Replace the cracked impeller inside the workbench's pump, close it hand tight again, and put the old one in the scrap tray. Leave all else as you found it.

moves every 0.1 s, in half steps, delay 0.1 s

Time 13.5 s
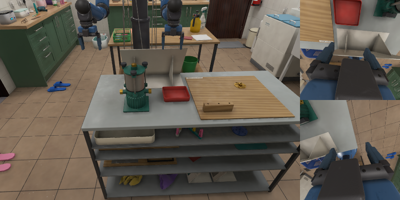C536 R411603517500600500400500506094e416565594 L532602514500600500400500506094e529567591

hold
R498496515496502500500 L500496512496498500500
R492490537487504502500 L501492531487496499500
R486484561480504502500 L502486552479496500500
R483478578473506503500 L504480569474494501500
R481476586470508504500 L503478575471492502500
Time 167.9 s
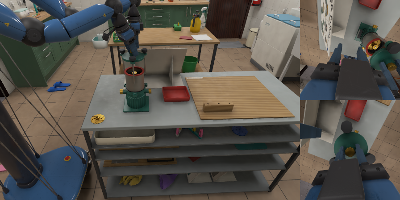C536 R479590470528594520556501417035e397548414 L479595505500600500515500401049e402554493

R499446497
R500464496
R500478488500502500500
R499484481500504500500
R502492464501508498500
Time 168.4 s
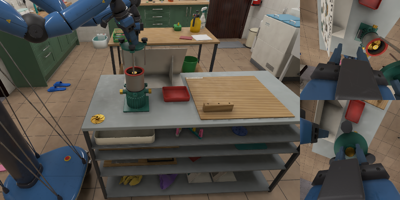C536 R480578469528594520556501417035e399545414 L479595505500600500515500401049e402554493

R506496446499510497500
R509498424499512497500
R512498407501516498500 L497500494
R511498400502518497500 L497508468500506500500
R512498399502518497500 L498518439500512500500
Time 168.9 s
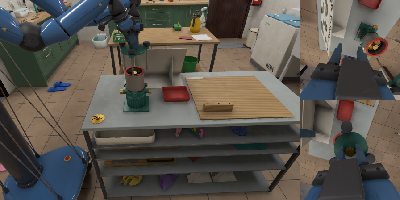C536 R482577452532593517547500412035e398552406 L479595504500600500515500401049e402554492

R512500399501516498500 L498526416500518500500
R510500398501516498500 L497532404500520500500
R510498402501518498500 L497534401500520500500
R509498408499518497500 L496532406500518500500
R507498428499512497500 L498524423500516500500
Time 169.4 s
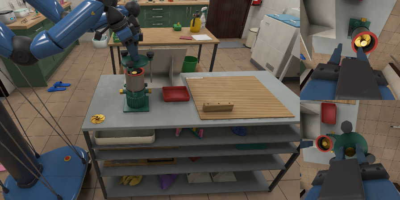C536 R486578424536592513531501405035e396558394 L479603482499600500499500400049e400557482

R506498450501508498500 L497518445500512500500
R502494476 L497508473
R499494495 L497502494498502499500
hold
hold
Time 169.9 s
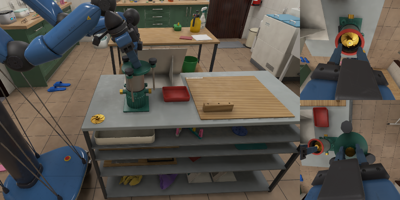C536 R487579412538592510525501403035e395560389 L479608469499600500490500400049e399557477

hold
hold
R497494498 L498496499
L498496499
R496494500
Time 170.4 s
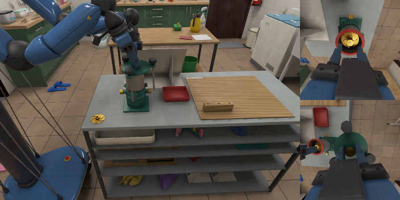C536 R487579412538592510525501403035e395560389 L479607469500600500490500400049e399557477

hold
hold
hold
L498516499
L496534500
